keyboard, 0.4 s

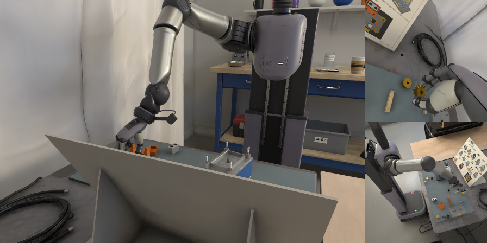R -147 330 674, -1 100 0, -83 -1 -56, 18, tips 12 23 104, 21 54 105, 5 55 105, -8 36 47. Base. Camera 1146, 0 31 95, 100 0 0

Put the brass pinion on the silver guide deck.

> d87 r29 s20 q12 x15 thumb 1 0 0
